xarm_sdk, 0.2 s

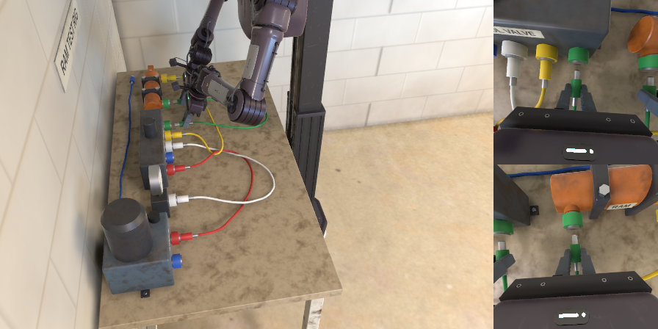R 358 -111 57, 42 0 -91, 0 -100 0, 18. L 357 35 56, 42 0 -91, 0 -100 0, 18. Base. Camera 341 1400 1088, -11 -72 -68, -99 16 -1
right.set_servo_cartesian([358.1, -110.8, 57.1, 179.9, -24.8, 0.2])
right.set_gripper_position(140)
left.set_servo_cartesian([357.4, 34.9, 56.4, 180.0, -25.0, 0.2])
left.set_gripper_position(141)
base.move(0.0, 0.0, 0.0)

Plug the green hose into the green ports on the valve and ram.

right.set_servo_cartesian([367.2, -110.4, 57.6, 179.8, -25.1, 0.3])
right.set_gripper_position(1)
left.set_servo_cartesian([366.2, 35.4, 57.0, 180.0, -25.0, -0.3])
left.set_gripper_position(1)
